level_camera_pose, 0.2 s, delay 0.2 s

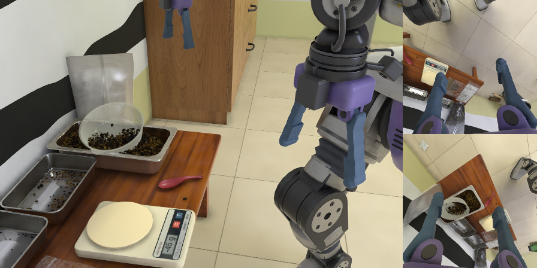R -64 304 1030, 0 100 0, 54 0 -84, 100. L 157 288 433, 0 100 0, 54 0 -84, 100. Camera 636, 0 51 86, 100 1 0
R484576507500600500554500416100 L539572358500600500554500416100

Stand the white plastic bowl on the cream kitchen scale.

L539573358
